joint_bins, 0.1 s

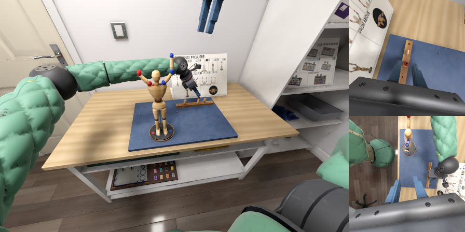R joints 145 57 -108 116 -46 95 -38, 550 -252 453, -2 18 -98, 99 13 0, 33. L joints 95 4 -94 84 -72 54 -24, 736 -358 110, -8 -57 -82, -99 14 0, 28. Torso joints 459. Camera 143 -30 487, 73 -22 -65, -29 -96 0

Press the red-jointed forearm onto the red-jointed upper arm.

128 128 128 128 128 128 128 78 128 128 128 128 128 128 128 64 128
